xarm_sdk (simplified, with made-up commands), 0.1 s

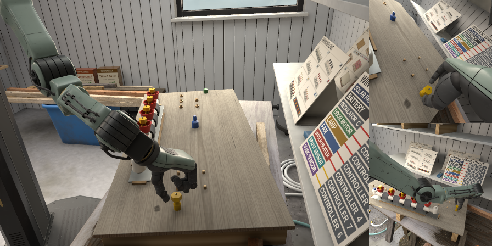R 484 -516 777, 0 1 -100, 96 27 0, 23, tips 19 27 148, 19 87 150, 8 52 90, -14 48 80. Base. Camera 396 -1098 1264, 19 88 -44, 97 -24 -7
arm.set_servo_cartesian([484.0, -516.3, 777.4, 179.8, -0.5, 105.9])
arm.set_gripper_position(172)
arm.move_thumb(19.3, 27.2, 148.5)
arm.move_index(19.4, 86.7, 149.8)
arm.move_middle(8.1, 52.4, 89.6)
arm.move_ring(-13.6, 48.4, 79.8)
base.move(0.0, 0.0, 0.0)

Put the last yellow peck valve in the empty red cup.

arm.set_servo_cartesian([484.2, -516.7, 767.8, 179.8, -0.3, 105.9])
arm.set_gripper_position(134)
arm.move_thumb(19.3, 30.5, 148.5)
arm.move_index(19.4, 82.2, 149.8)
arm.move_middle(8.1, 52.9, 89.0)
arm.move_ring(-13.6, 48.4, 79.9)
